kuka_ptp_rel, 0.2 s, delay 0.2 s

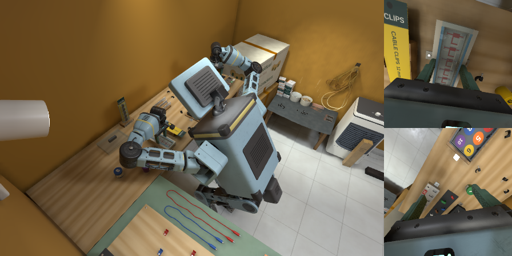R joints 165 71 -97 104 -69 115 -105, 433 -416 1006, 0 1 -100, 62 78 1, 110. L joints 144 42 -98 121 -77 87 -102, 440 163 847, -1 0 -100, -2 100 0, 58. Torso joints 256. Base. Camera -191 766 1827, 39 -58 -72, -82 -58 3

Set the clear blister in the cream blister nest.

L: PTP_REL {A1 0.51, A2 0.10, A3 0.46, A4 -0.40, A5 0.74, A6 0.61, A7 0.10}
L: GRIP(64.8)
